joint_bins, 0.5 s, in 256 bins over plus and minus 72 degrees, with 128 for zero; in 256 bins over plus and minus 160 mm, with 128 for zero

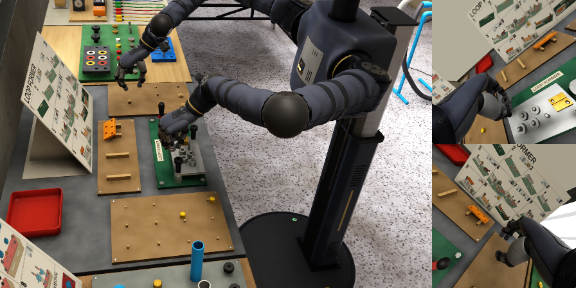R joints 103 49 -115 97 68 -46 50, 621 -237 112, 0 0 -100, 99 16 0, 32, tips 15 24 124, 24 70 125, 7 71 125, -10 40 66, -21 39 60. L joints 101 35 -112 115 52 -68 91, 533 97 105, 0 1 -100, -100 2 0, 8, tips 16 -31 124, 15 -63 125, 7 -44 63, -10 -42 56, -22 -41 51. Torso joints 708. Base. Camera 685 1109 890, -21 -77 -60, -97 21 8

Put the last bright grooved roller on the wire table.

128 128 128 128 128 128 128 86 128 128 128 128 128 128 128 128 128 128 128 128 128 128 128 125 120 129 140 121 129 128 0 128 128 128 128 128 128 128 128 128 128 126 127 127 127 128 129 128 128 128
